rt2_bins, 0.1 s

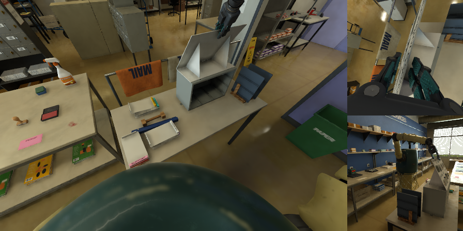R 973 -152 530, 58 5 -81, -68 -52 -52, 30. Base. Head 8 51. Camera 125 10 765, 62 8 -78, 14 -99 0

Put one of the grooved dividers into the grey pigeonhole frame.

0 125 128 132 128 128 128 187 128 128 128 128 128
